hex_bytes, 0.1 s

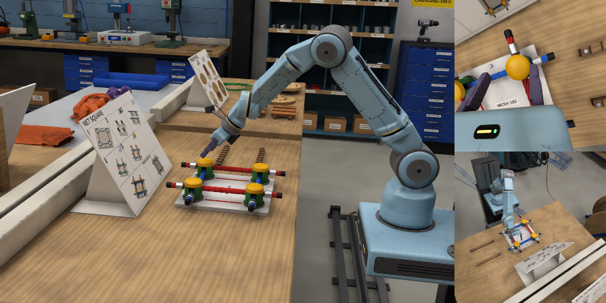R -31 507 1583, -58 79 19, 31 1 95, 70. Camera 616, 1 31 95, 100 -4 0

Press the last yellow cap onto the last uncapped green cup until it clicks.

7D77D46F280080E7FD079
